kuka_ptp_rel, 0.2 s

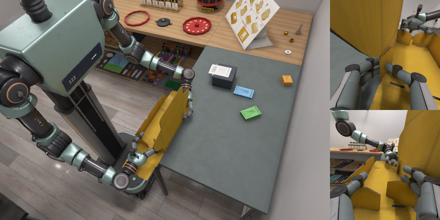R joints -6 4 77 94 -88 -25, 364 -36 900, 5 100 -3, 99 -5 10, 77, tips 0 -48 146, 12 47 147, -12 45 147. L joints 1 17 70 92 -78 -15, 446 155 856, 22 -93 -31, -97 -23 0, 3, tips 0 9 139, 12 -10 142, -12 -11 143. Torso joints 811. Base. Camera 718 -388 1764, -33 49 -81, 90 42 -11

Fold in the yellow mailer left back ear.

R: PTP_REL {A1 0.05, A2 0.03, A3 -0.09, A4 0.04, A5 -0.02, A6 -0.02}
R: GRIP(84.5)
R: SET_middle({middle_x 0.0, middle_y 1.2, middle_z -0.2})
L: PTP_REL {A1 0.45, A2 -0.37, A3 -0.37, A4 -0.43, A5 0.01, A6 0.07}
L: GRIP(0.0)
L: SET_thumb({thumb_x 0.0, thumb_y -2.7, thumb_z -0.6})
L: SET_index({index_x 0.0, index_y 2.3, index_z -0.2})
L: SET_middle({middle_x 0.0, middle_y 2.6, middle_z -0.4})
